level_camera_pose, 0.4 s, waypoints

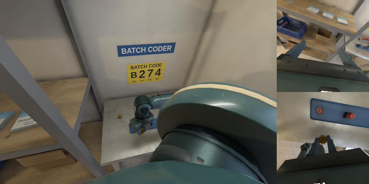R 18 507 289, 0 100 0, 83 0 56, 25. L -436 245 -200, -30 49 81, 93 -2 36, 110. Base. Head -49 39. Camera 596, 0 63 78, 100 0 0
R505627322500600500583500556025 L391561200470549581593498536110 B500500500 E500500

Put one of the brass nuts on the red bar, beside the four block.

R504623336500600500524500597017
